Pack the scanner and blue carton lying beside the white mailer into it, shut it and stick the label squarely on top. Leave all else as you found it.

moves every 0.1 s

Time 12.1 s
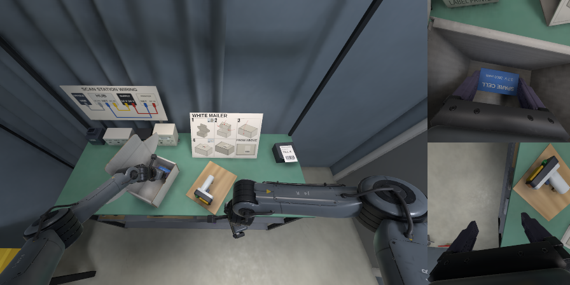C556 R515686272497600502470497595094e584588266 L420732347519588544592500460079e388627258

hold
hold
hold
hold
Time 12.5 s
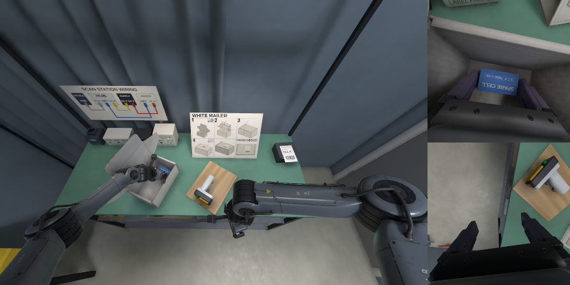C556 R515686272497600502470497595094e584588266 L420732347519588544592500460089e388627258

hold
hold
R499500494 L500496500
R498500488 L500490500
R496500481 L499482500
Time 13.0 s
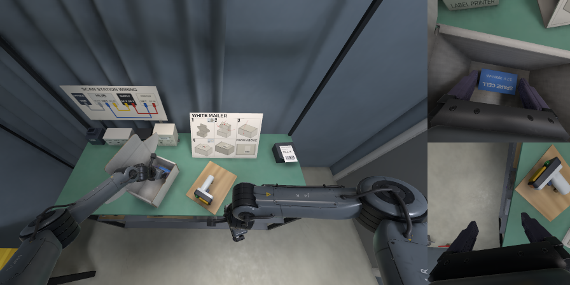C556 R514686268497600502470497595094e584588265 L420729347519588544592500460089e387626257

R496500476 L500474500500500500471
R496500478 L500466500
R497500484 L502461499
R499500492 L507461498
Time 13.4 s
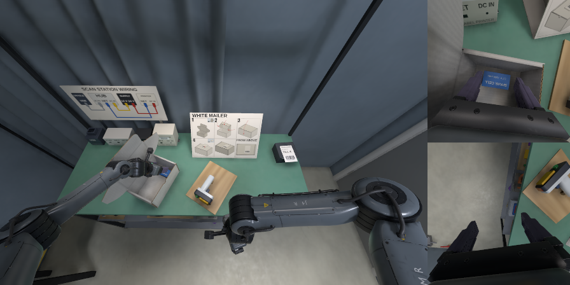C556 R513686260496600502470497595094e583590266 L421713347519587545592500460062e378620255

R500500497 L515464494
L527471488
L536478484e499502496
L545488481500501501500
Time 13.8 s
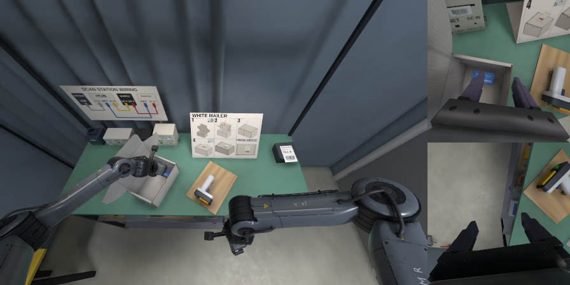C556 R517686264497600502471497596094e587590270 L438701346519587544591501460060e379617259

L550496480500502502500
L552500480500504503500
L551502481500506504500
L550504480500507505500
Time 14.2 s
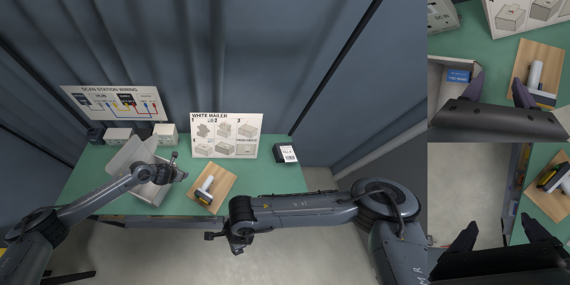C556 R513686259497600502470497595094e583590266 L457701332517588543588506453060e382623256

L550505479500507506500
L548509478499506505500
L545513479499505504500
L538516483500503503500
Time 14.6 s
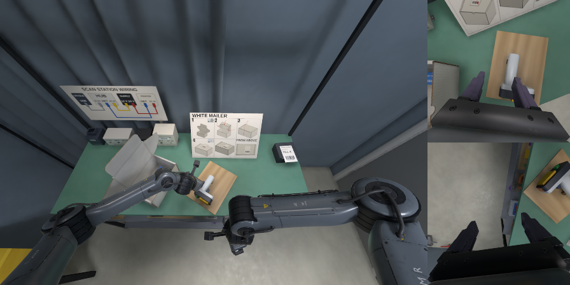C556 R513686259497600502470497595094e583590266 L477706323515590541583511446060e395629260

L531518489
L519516495500501500500
L510511499
L504505501500500500500
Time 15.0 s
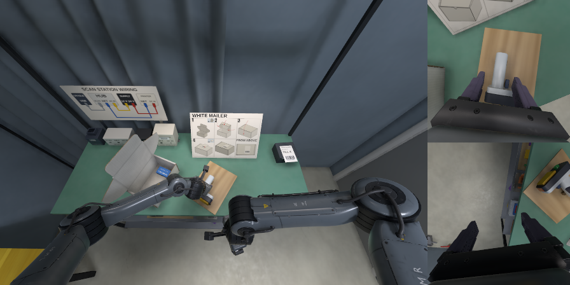C556 R513686259497600502470497595094e583590266 L485712321514590541583512445060e403632261

hold
hold
hold
L500504501
L501509503
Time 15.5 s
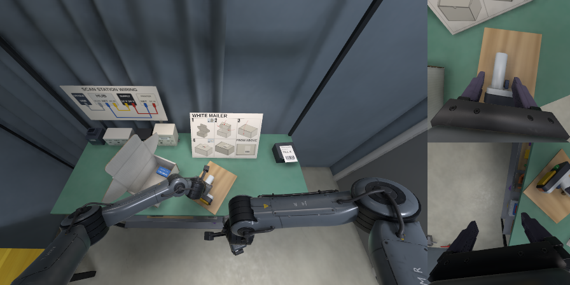C556 R513686259497600502470497595094e583590266 L485713321514590541583512445060e404633261

L503516507
L504521510
L504523511
L504523511
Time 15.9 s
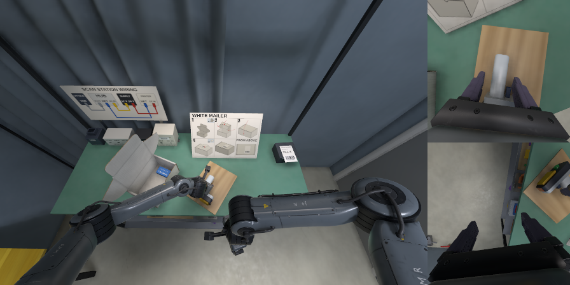C556 R513686259497600502470497595094e583590266 L487721325514590541583512445060e409634263

L503519509
L502514507
L501509504
L501506502
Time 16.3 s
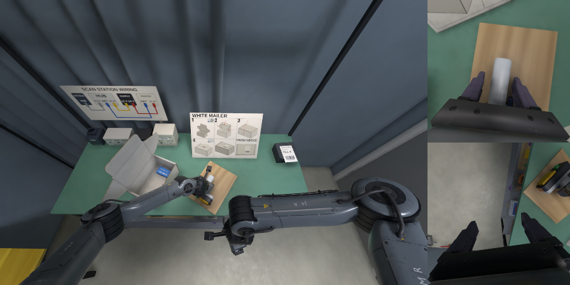C556 R513686259497600502470497595094e583590266 L488728328514590541583512445060e415634264

L501503501500499500500
hold
hold
L499499500500500500460
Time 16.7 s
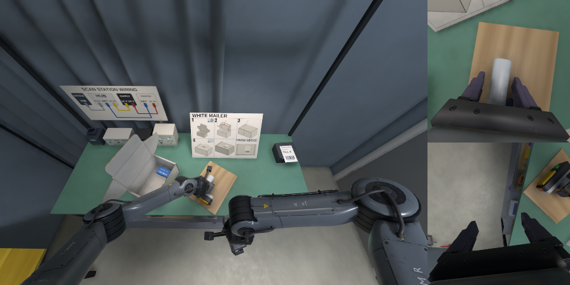C556 R513686259497600502470497595094e583590266 L488729328514590541583512446060e416634264

L500500500500500500460
L500500500500500500460
hold
L500500500500500500460
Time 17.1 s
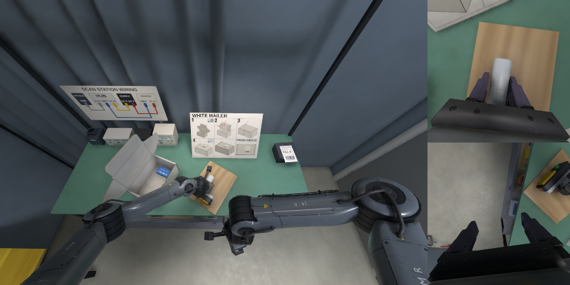C556 R513686259497600502470497595094e583590266 L488729328514590541583512446036e415634264

L500500500500500500464
hold
hold
L500497500
L500492500
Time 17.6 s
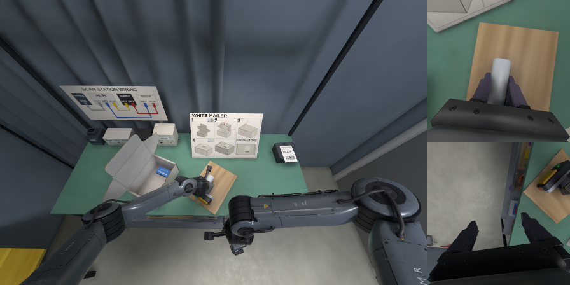C556 R513686259497600502470497595094e583590266 L488728328514590541583512446035e415634264

L499482501
L496474502e487497499
L488467503
L479465503
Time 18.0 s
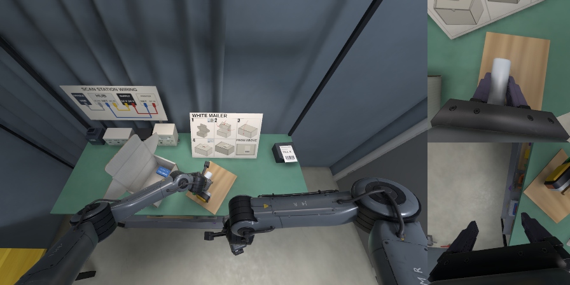C556 R513686259497600502470497595094e583590266 L484716329514590542583512446035e409633264

L466466507501499500500
L456470509501497499500
L450475509502494499500
L447479510503493499500
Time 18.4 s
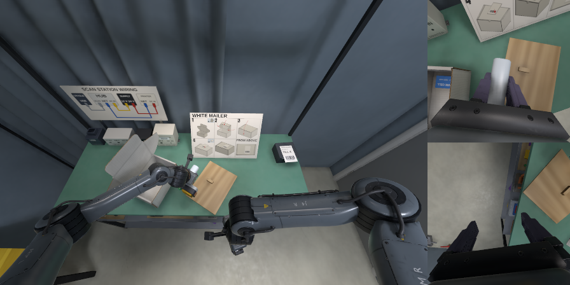C556 R513686259496600502470497595094e583590265 L465703333512588545587513452035e393627261

L446480510503493498500
L445481509503493498500
L445483508502494499500
L444484508501496499500
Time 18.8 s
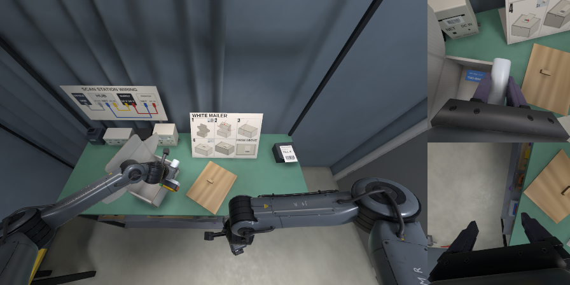C556 R513686259497600502470497595094e583590266 L440695337510586550591512461035e376618255

L443488508
L444493507
L450499506
L458504504
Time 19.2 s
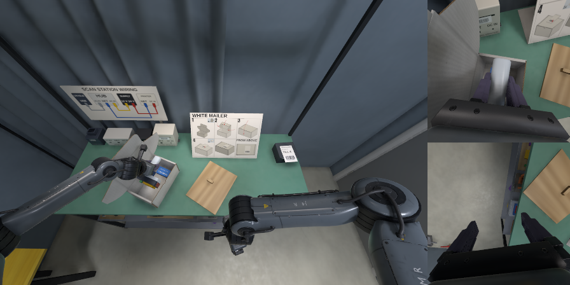C556 R513686259496600502470497595094e583590266 L416693340510586550591512461035e365608249

L472507503
L484507501
L494504501
hold
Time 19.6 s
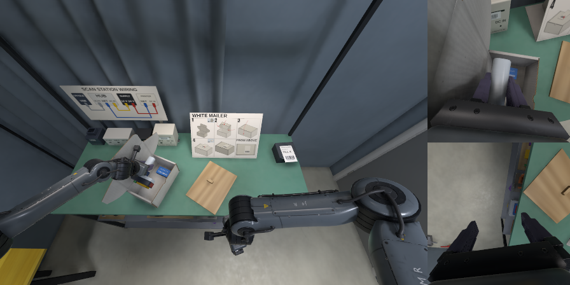C556 R513686259497600502470497595094e583590266 L410695341510586550591512461035e363607248

hold
hold
L500503499
L500508499
L501515499
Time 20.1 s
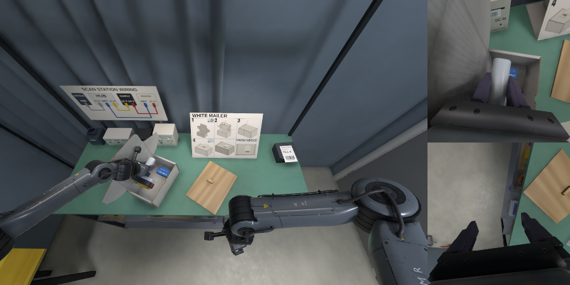C556 R513686259497600502470497595094e583590266 L410698340510586550591512461035e364607248

L501522500
L500529500
L500534499
L500535499
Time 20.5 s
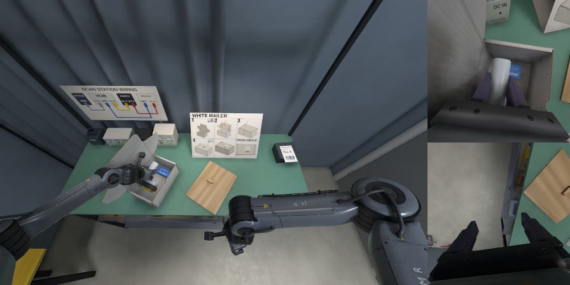C556 R513686259497600502470497595094e583590266 L411712340510586550591512461035e368614248

L500534500
L499530500
L499524499
L499517499
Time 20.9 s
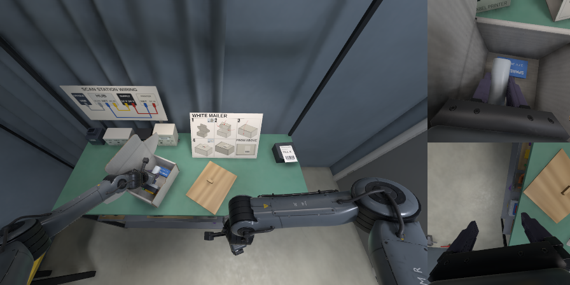C556 R513686259497600502470497595094e583590266 L410725340510586550591512461035e374620250

L500511500
L500507500
L500504500500500500515
hold
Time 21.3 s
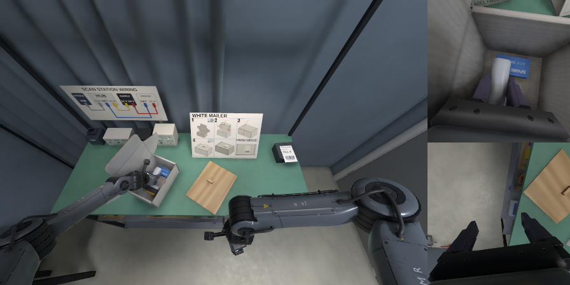C556 R513686259497600502470497595094e583590266 L410728340510586550591512461035e376623250

L500500500
hold
hold
hold
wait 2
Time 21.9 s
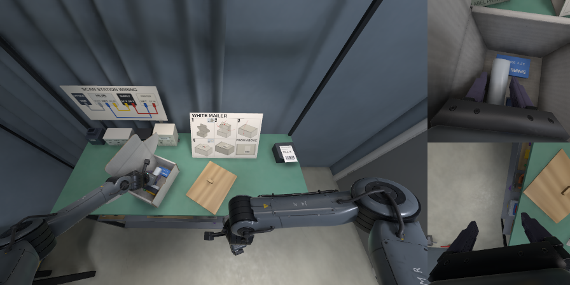C556 R513686259497600502470497595094e583590266 L411728340510586550591512461050e376623250

L500496500
L500490500
L499481500
L500474500500500500494
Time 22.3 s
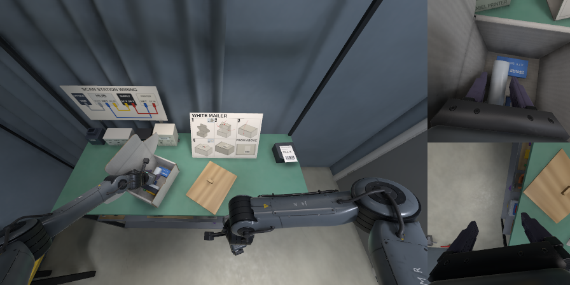C556 R513686259497600502470497595094e583590266 L411723340510586550591512461050e374620249

L500467501
L501462501
L503460502499497500500
L507463503498494499500
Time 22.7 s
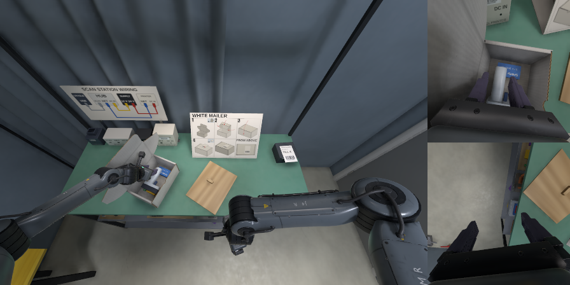C556 R513686259496600502470497595094e583590266 L411707341509586550592512463044e367612248

L512470506497488498500e502499505
L514478507496482497500
L517487507495475497500
L517493508494471497500
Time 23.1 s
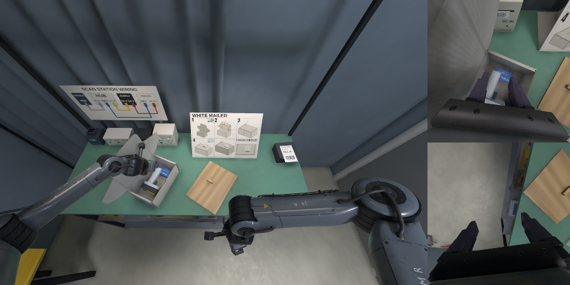C556 R513686259497600502470497595094e583590266 L417696343499588547599507489044e371614253

L516497507495469497500
L514499506497467498500
L513500505498467499500
L513499505499467499500
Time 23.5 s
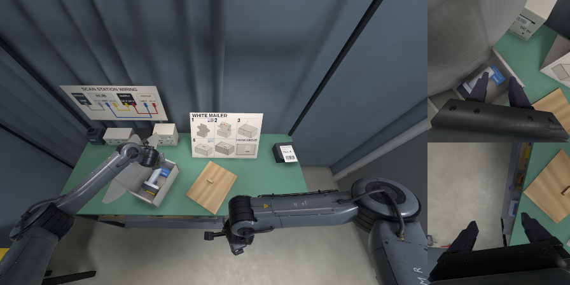C556 R513686259497600502470497595094e583590266 L423695346482591538593503536044e387622261

L514499505500467500500
L515500506501467501500
L515503507502469501500
L514506508503471502500
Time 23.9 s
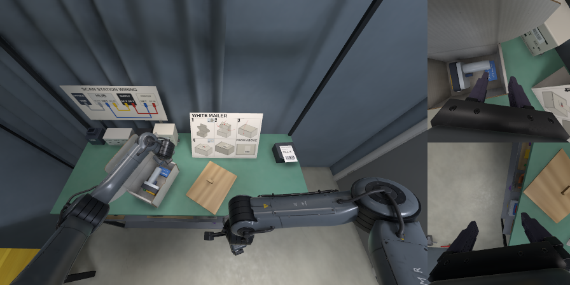C556 R513686259497600502470497595094e583590266 L429695349466590526565502576044e406627269

L510510508503476503500
L507513508503483502500
L502512507502490501500
L500509505501496501500
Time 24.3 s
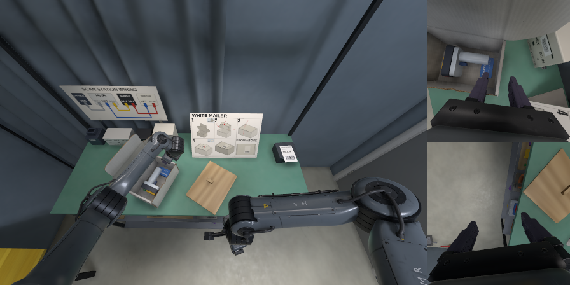C556 R513686259497600502470497595094e583590266 L432699353457589519541500591044e417625274

L500505502
L500502500500500500500
hold
hold
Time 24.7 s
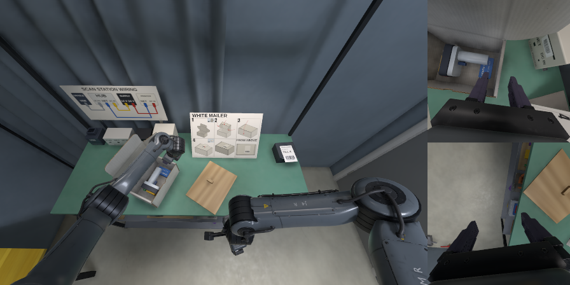C556 R513686259497600502470497595094e583590266 L432701353457588518540500592044e418625274

L499503501
L497507501
L494512502
L492516503
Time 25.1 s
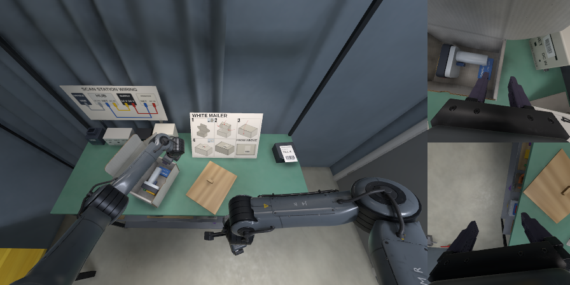C556 R513686259497600502470497595094e583590266 L431704354457588518540500592044e418624275

L492518504
L492518504
L493515503
L494511502
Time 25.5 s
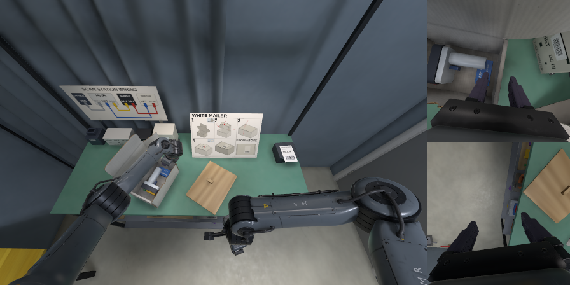C556 R513686259497600502470497595094e583590266 L427712355457588518540501592044e419623276

L496508502
L498505501
hold
hold
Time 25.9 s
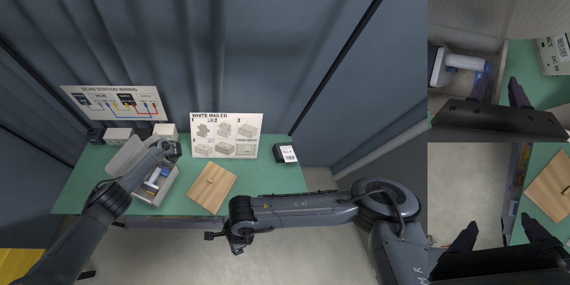C556 R513686259497600502470497595094e583590266 L426714356457588519540500592044e420623276

L500500500500500500460
L500500500500500500460
L500500500500500500460
hold
hold
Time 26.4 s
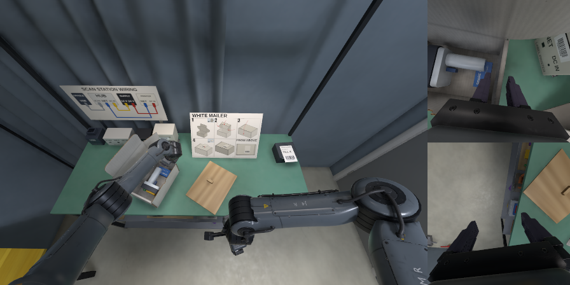C556 R513686259497600502470497595094e583590266 L426714356457588518540500592028e420623276

L500500500500500500464
hold
hold
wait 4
L501500498500501500500
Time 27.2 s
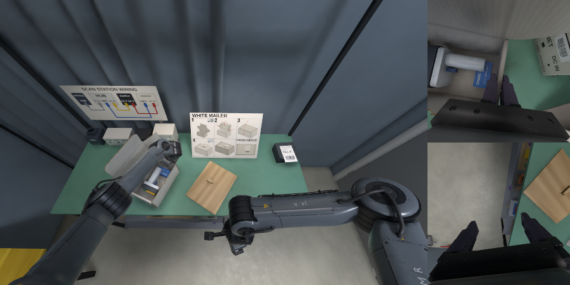C556 R513686259497600502470497595094e583590266 L426714356457588518540500592013e420623276

L503500496500503500500
L505499493500507500500
L507499490500510500500
L510500486500514500500
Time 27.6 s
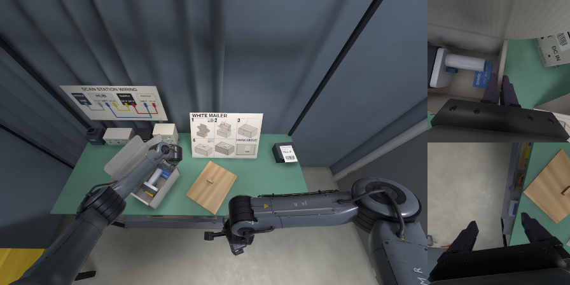C556 R513686259497600502470497595094e583590266 L429714352459588524551500586013e415625273

L512499483500517500500
L513499479500518500500
L513500478500519499500
L512500477500519499500
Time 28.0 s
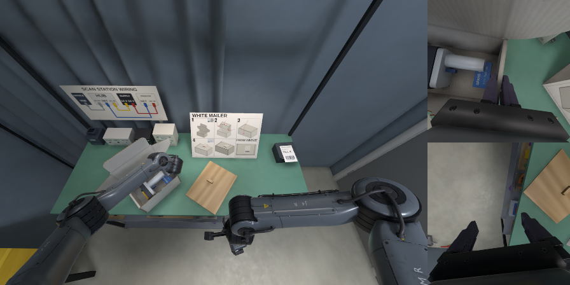C556 R513686259497600502470497595094e583590266 L435714342468588535573500568013e403628267

L511500476500519500500
L510500476500518500500
L508500477500517500500
L506500481499515500500
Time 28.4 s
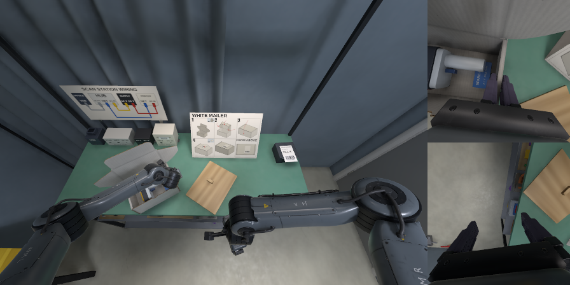C556 R513686259497600502470497595094e583590266 L439714332478588542589500546013e392625262

L505501484499512500500
L504500490500508500500
L502500494500504500523
L501500497500502500500
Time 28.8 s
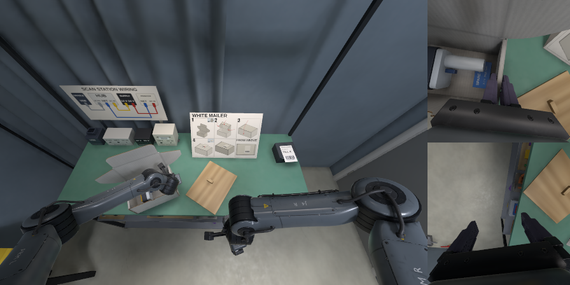C556 R513686259497600502470497595094e583590266 L440714328482588544593500537013e387624260

hold
hold
hold
hold
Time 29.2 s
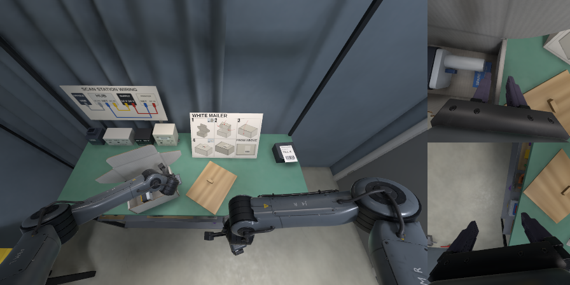C556 R513686259497600502470497595094e583590266 L440714327483588544593500536036e387623260

hold
hold
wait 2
R505499503500501500460 L501496499
R511498508500502500460 L502491496
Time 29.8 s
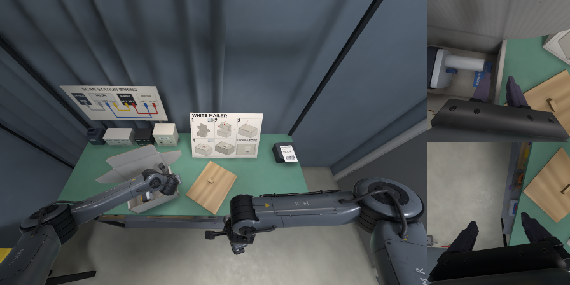C556 R514686260497600502471497596094e584590265 L440713327483588544593500536036e387623260

R520496515500504500460 L503483492
R529495521499505500460 L504476488500500499500
R537494527499505500463 L506470488501501498500
R543492532500506499500 L507468490502503496500
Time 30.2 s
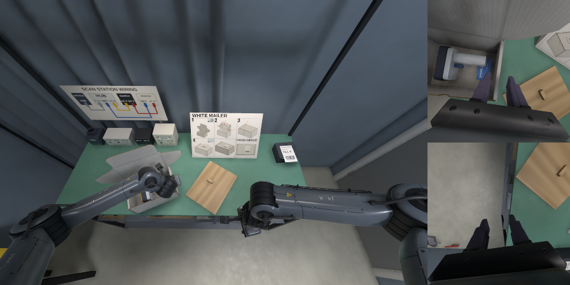C556 R528683271497600501479498598037e595586261 L443701322486588546594497535036e383623258

R545491533500507499500 L505472495505504494500
R544492533499506500500 L503478500506505491500
R544492532499506500500 L502485503506506490500
R544492533500507499500 L501490506507506491500
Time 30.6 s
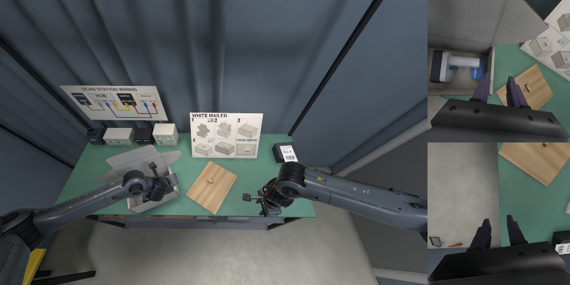C556 R548679285497600500489499599036e607580253 L444692322501584554595482527036e373615254

R545492533500508499500 L501494504505505494500
R545492532500508499500 L500497502503503496500
R545491533500507499500e507489494 L501498502
R544491533499507500500e503489497
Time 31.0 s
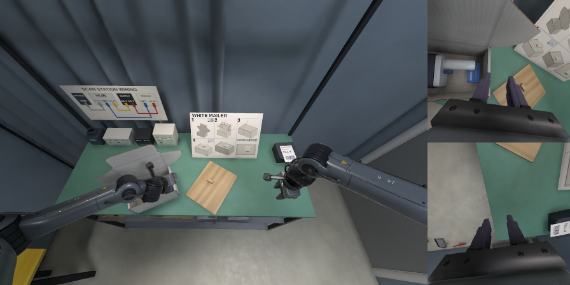C556 R568676300498600500500500600036e612576249 L444691323507582557595477522036e369612252

R544491533499507500500
R545492532500506499500
R545493532500506499500
R543492533500506499500
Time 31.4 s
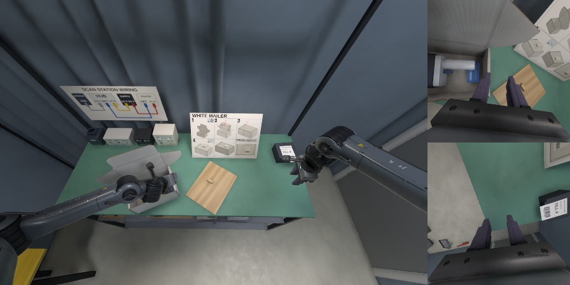C556 R588673314499600499510501599036e610574250 L444692323507582557595477522036e369612252

R539492529500506499500
R533493524500505499500
R523496516500504499500
R513498510501503499500
